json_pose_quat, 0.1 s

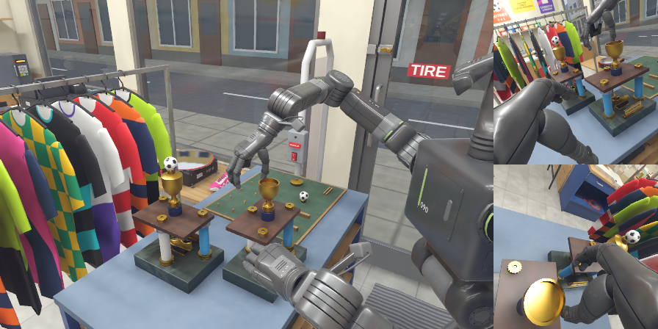R 526 -122 1201, 0 0 -100, 92 39 0, 67, tips 11 7 124, 24 88 126, 6 88 125, -10 40 66, -22 39 59. L 475 173 1138, -10 -56 -82, -64 67 -38, 96, tips 15 12 123, 21 -106 124, 4 -106 125, -13 -107 122, -28 -104 102. Base. Camera 562 691 1606, -3 -91 -40, -100 3 0
{"right": {"position": [0.526, -0.122, 1.201], "rotation": [0.001, 0.550, 0.835, 0.000], "gripper": 0.067, "thumb": [0.011, 0.007, 0.124], "index": [0.024, 0.088, 0.126], "middle": [0.006, 0.088, 0.125], "ring": [-0.010, 0.040, 0.066], "little": [-0.022, 0.039, 0.059]}, "left": {"position": [0.475, 0.173, 1.138], "rotation": [0.145, 0.310, -0.903, 0.260], "gripper": 0.096, "thumb": [0.015, 0.012, 0.123], "index": [0.021, -0.106, 0.124], "middle": [0.004, -0.106, 0.125], "ring": [-0.013, -0.107, 0.122], "little": [-0.028, -0.104, 0.102]}, "base": [0.000, 0.000, 0.000]}

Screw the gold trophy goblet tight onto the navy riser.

{"right": {"position": [0.496, -0.112, 1.201], "rotation": [0.001, 0.550, 0.835, -0.001], "gripper": 0.072, "thumb": [0.013, 0.001, 0.124], "middle": [0.006, 0.089, 0.125], "ring": [-0.010, 0.040, 0.065], "little": [-0.021, 0.039, 0.059]}}
